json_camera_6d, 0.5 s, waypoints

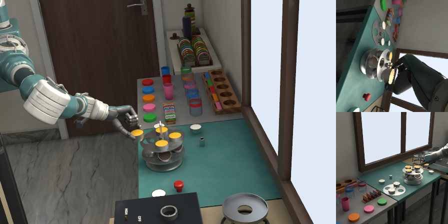R -112 75 1596, 72 69 -2, 44 -44 78, 29, tips 14 16 124, 15 74 125, 7 45 63, -10 43 56, -22 42 51. Base. Camera 1745, -9 -89 -46
{"arm": {"position": [-0.112, 0.075, 1.596], "rotation": [-0.533, 0.573, 0.623, 0.442, -0.439, 0.782], "gripper": 0.029, "thumb": [0.014, 0.016, 0.124], "index": [0.015, 0.074, 0.125], "middle": [0.007, 0.045, 0.063], "ring": [-0.010, 0.043, 0.056], "little": [-0.022, 0.042, 0.051]}, "base": [0.000, 0.000, 0.000]}

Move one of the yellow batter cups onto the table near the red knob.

{"arm": {"position": [-0.088, 0.166, 1.542], "rotation": [-0.527, 0.566, 0.634, 0.456, -0.440, 0.773], "gripper": 0.014, "thumb": [0.014, 0.028, 0.122], "index": [0.016, 0.062, 0.123], "middle": [0.007, 0.045, 0.063], "ring": [-0.011, 0.042, 0.056], "little": [-0.022, 0.042, 0.051]}, "base": [0.000, 0.000, 0.000]}
